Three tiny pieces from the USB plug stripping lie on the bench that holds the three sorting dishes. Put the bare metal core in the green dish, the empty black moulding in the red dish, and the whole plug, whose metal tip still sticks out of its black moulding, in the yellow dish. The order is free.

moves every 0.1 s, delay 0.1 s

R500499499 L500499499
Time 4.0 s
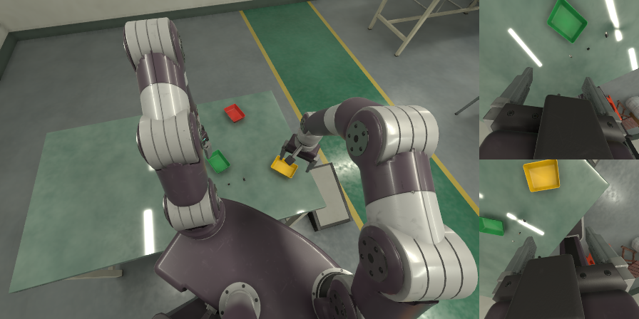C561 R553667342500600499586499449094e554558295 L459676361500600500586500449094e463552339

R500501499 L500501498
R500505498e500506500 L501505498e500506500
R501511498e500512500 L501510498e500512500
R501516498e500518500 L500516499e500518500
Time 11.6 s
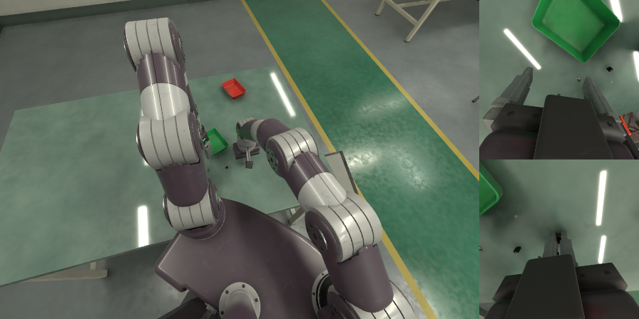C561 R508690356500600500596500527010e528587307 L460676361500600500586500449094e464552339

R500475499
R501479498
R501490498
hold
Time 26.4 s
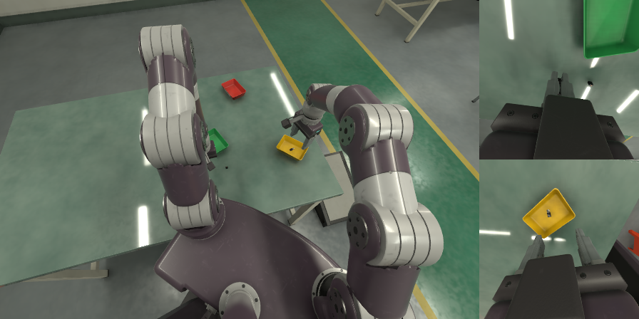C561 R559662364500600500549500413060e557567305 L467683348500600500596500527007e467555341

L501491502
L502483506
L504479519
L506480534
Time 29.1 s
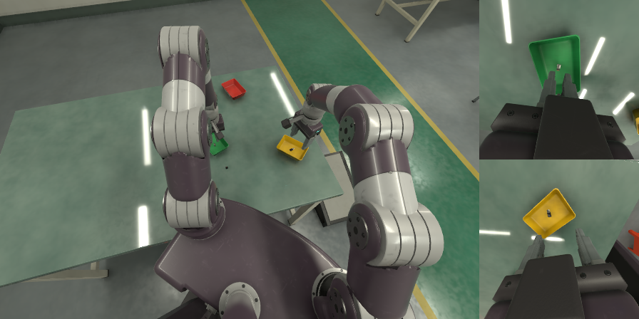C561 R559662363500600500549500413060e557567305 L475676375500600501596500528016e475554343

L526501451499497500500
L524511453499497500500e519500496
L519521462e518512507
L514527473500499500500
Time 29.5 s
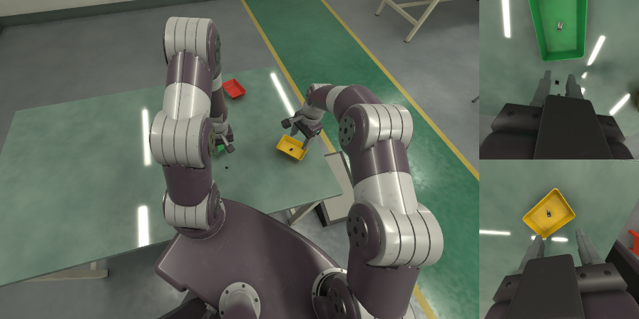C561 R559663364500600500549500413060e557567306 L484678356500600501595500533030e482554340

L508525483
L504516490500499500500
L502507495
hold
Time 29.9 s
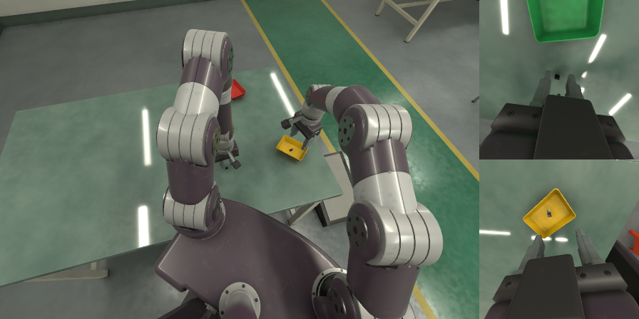C561 R559663364500600500549500413060e557567305 L487687350500600500594500534030e486560344

hold
L500499499
L500500499500501500500
L499506499500506500500
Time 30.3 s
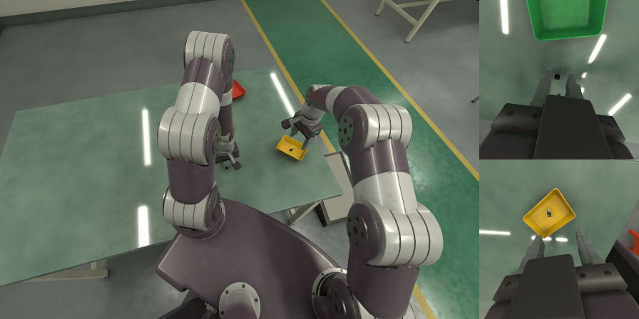C561 R559663364500600500549500413060e557567305 L487688350500600500594500534030e486560344

L498511498500511500500
L498509498500509500500
L500505499
hold
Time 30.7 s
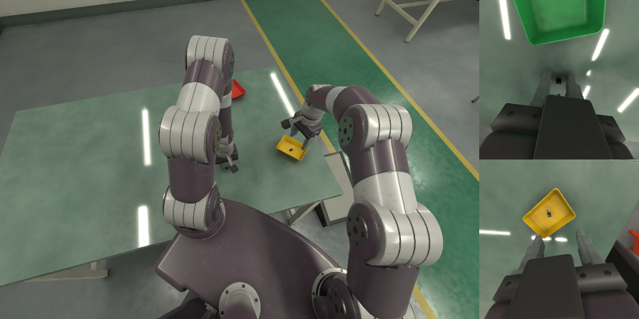C561 R559663364500600500549500413060e557567305 L486691350500600500597500523030e485564346

hold
hold
L500499499500500500476
hold
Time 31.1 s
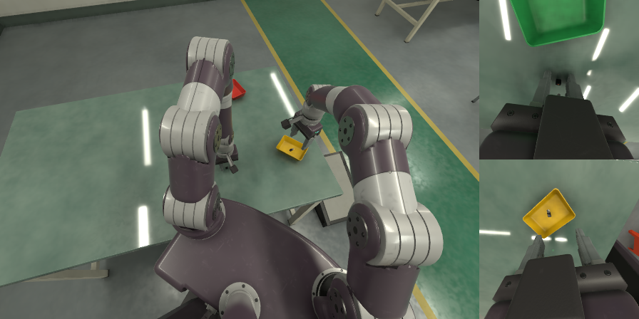C561 R559663364500600500549500413060e557567305 L487692350500600500597500523021e485564347

hold
hold
L500498499
L500494499
L500488499
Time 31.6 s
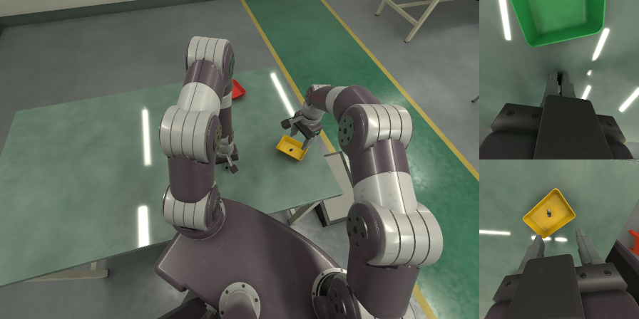C561 R559663364500600500549500413060e557567305 L487691350500600500597500523010e485563346

L500480498
L501475499
L501482499
hold
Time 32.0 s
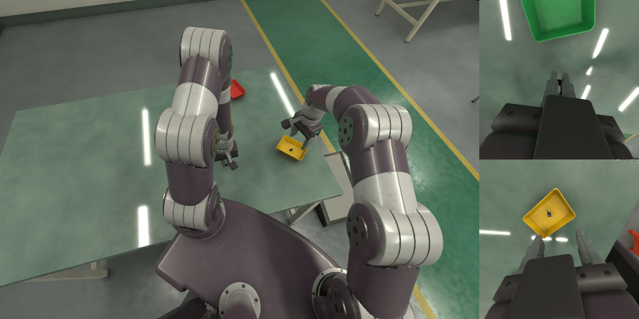C561 R559663364500600500549500413060e557567306 L487683350500600500597500523010e485556341

L500499499
hold
L500497500501500500500
L501491505503500500500
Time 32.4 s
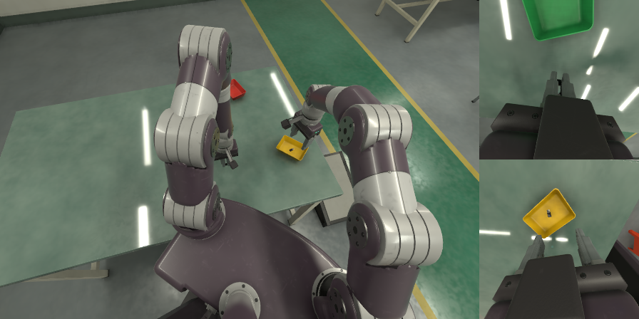C561 R559663364500600500549500413060e557567305 L487683350500600500597500523010e484556341

L502485513505500499500
L503481528507501499500
L503481543510501499500
L503487553512501500500
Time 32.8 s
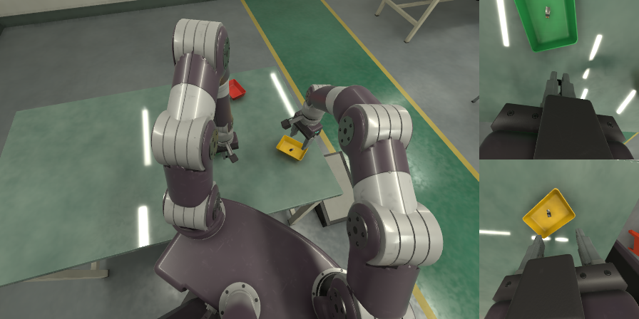C561 R559663364500600500549500413060e557567306 L488676361502600510597496522010e483551338

L503494557513501500500
L503498558513501500500
L503498559513501500500
L503498559513501499500
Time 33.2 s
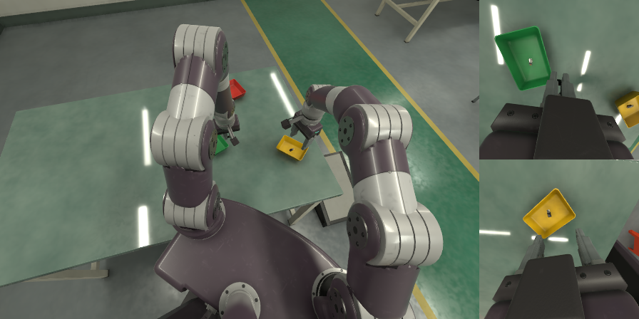C561 R559663364500600500549500413060e557567305 L490675385503596526598492519010e483557340

L502498559513501499500
L502498559514502499500
L502497558514502499500
L502497558514501499500
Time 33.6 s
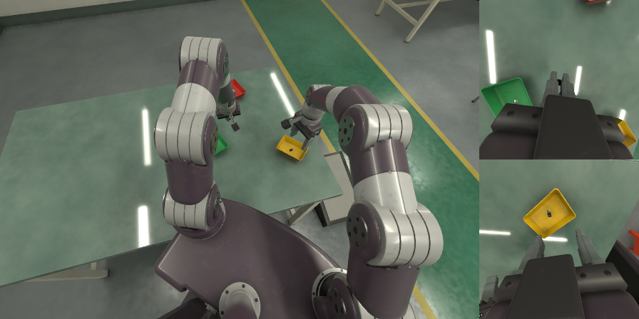C561 R559663364500600500549500413060e557567305 L491675409505590543598487515010e482565346

L503497559513501500500
L503498559513501500500
L502497559514501499500
L502497559514501499500
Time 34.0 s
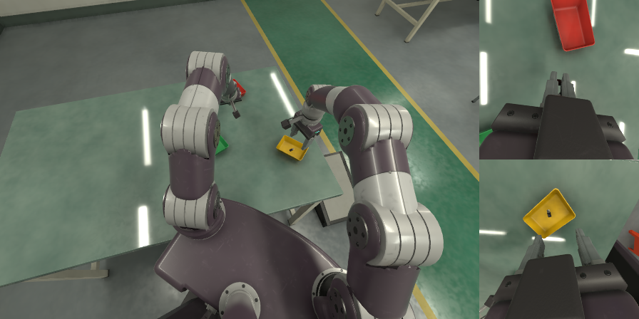C561 R559663363500600500549500413060e557567305 L493675434507582558598484511010e482578353

L502498558513501499500
L502500557510501499500
L502504553507501500500
L501515539504501500500
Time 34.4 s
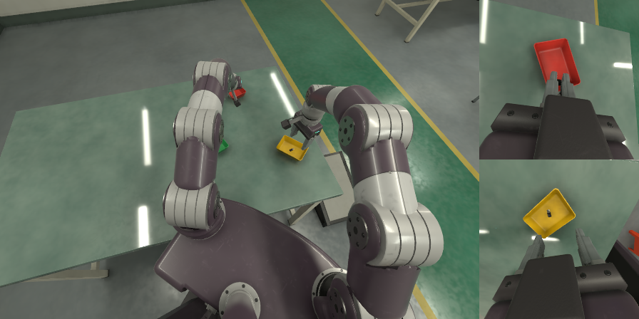C561 R559663363500600500549500413060e557567305 L495676458507573568598483508010e483591363

L500524523
L500524509
L500518501
L500511498
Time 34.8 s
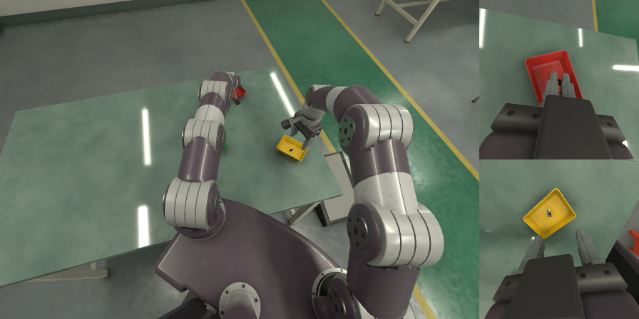C561 R559663363500600500549500413060e557567305 L495685464508572569598482507010e483607365

L500508498
L500504499
L500501498500500500510
L500499498500500500509
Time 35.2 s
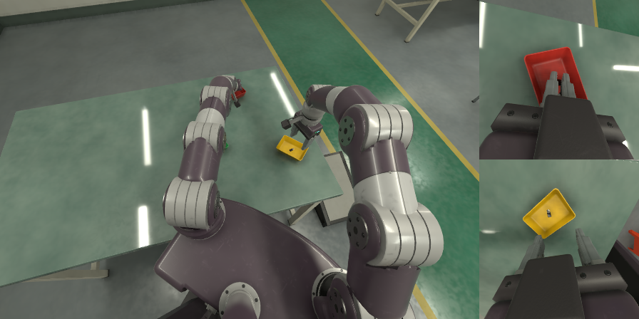C561 R559663363500600500549500413060e557567305 L494688464508572569598482508020e483610365

hold
hold
hold
hold
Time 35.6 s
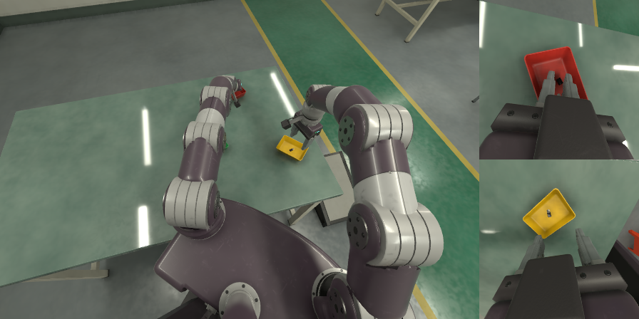C561 R559663363500600500549500413060e557567305 L494688464508572569598482508019e482610365

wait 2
L500498498
hold
L500498497
hold
L500498498
hold
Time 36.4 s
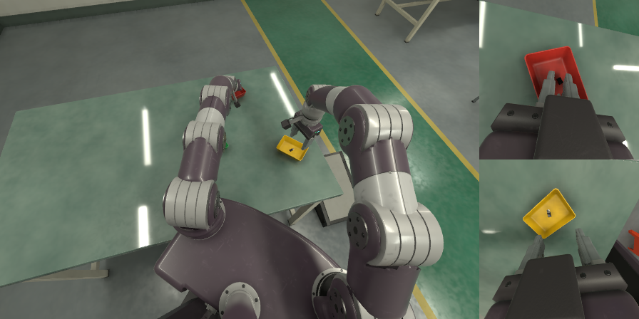C561 R559663363500600500549500413060e557567305 L494688464508572569598482508019e482610365

L500497499
L500491498
L500482497
L500470495
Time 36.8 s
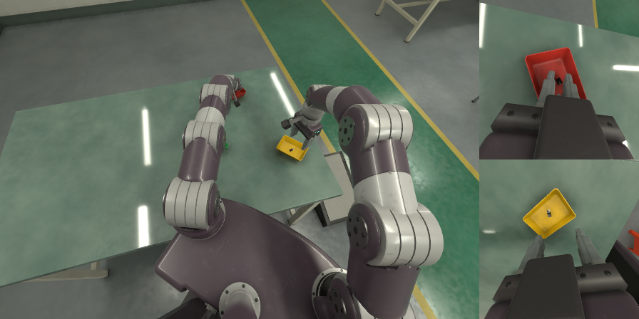C561 R559663363500600500549500413060e557567305 L494685464508572569598482508019e482606365

L500460490499500500500
L498460476494500501500
L497466464489501502540
L496474455485501502540
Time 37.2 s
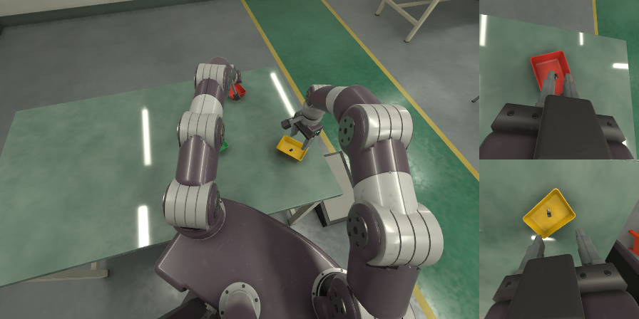C561 R559663363500600500549500413060e557567305 L493670456507577564598484508019e482585362

L496480453485501502540
L496485457486501502511
L497488464488501501500
L498491475491501501500
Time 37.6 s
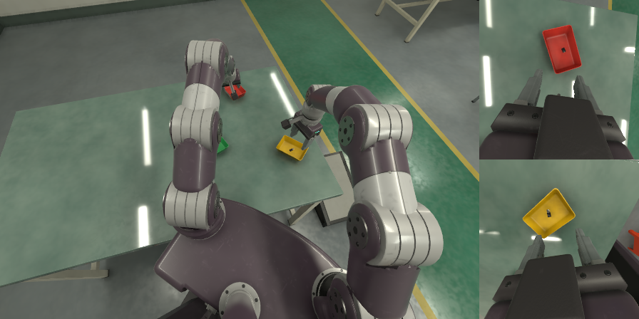C561 R559663363500600500549500413060e557567305 L492663439506587549599488509060e481570356

L498494483494501501500
L499497491
hold
hold
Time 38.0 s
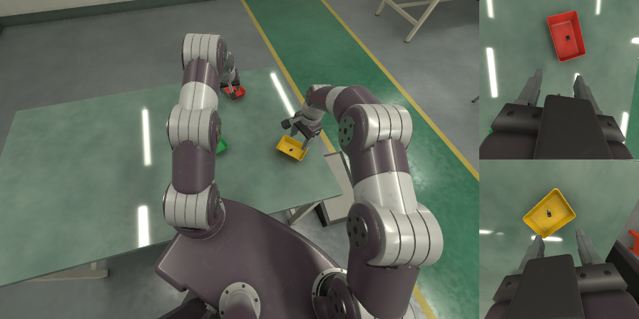C561 R559663363500600500549500413060e557567305 L491662435506589544599489509060e481567355

hold
hold
hold
hold
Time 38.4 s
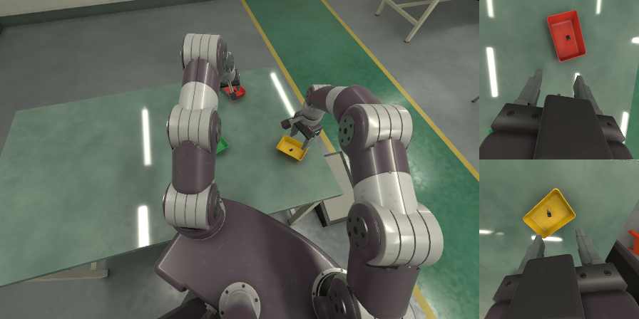C561 R559663363500600500549500413060e557567305 L491662435506590544599489509060e481567355

hold
hold
hold
hold
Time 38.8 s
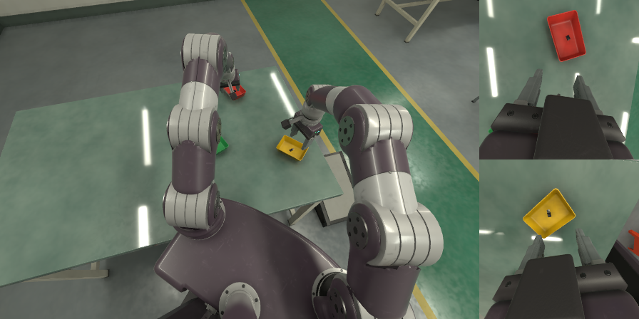C561 R559663363500600500549500413060e557567305 L491662435506590544599489509060e481567355

done
